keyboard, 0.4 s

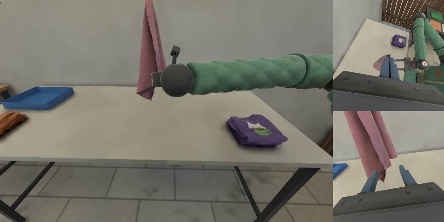R -12 176 542, -19 27 95, 98 0 20, 59. L -85 -123 632, 71 70 4, 6 0 -100, 2. Base. Camera 442, 0 53 85, 100 0 0

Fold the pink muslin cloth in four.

R> w5 L> x2
